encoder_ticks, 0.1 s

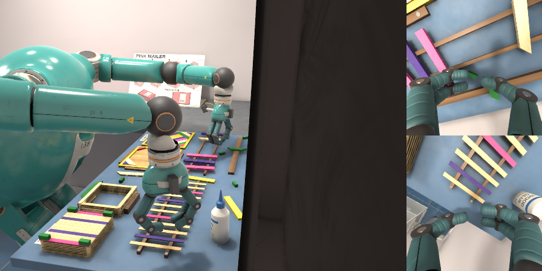R joints 71 104 -50 99 102 -80 -11, 456 -485 871, 1 0 -100, 88 47 1, 20, tips 0 -19 129, 12 18 131, -12 18 131. L joints 104 37 -64 71 -96 95 110, 590 59 840, -4 -3 -100, 58 81 -4, 20, tips 0 19 129, 12 -17 131, -12 -18 131. Torso joints 387. Base. Camera 522 -1040 1272, 1 94 -34, 100 -1 0
2852,3235,1474,3175,3211,1138,1921,20,0,-19,129,12,18,131,-12,18,131,3233,2471,1325,2852,956,3126,3294,20,0,19,129,12,-17,131,-12,-18,131,387,0,0,2048

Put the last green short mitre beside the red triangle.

2851,3235,1473,3175,3212,1138,1920,20,0,-19,129,12,17,131,-12,18,131,3262,2412,1312,2681,923,3106,3388,19,0,20,129,12,-17,131,-12,-18,131,387,0,0,2048
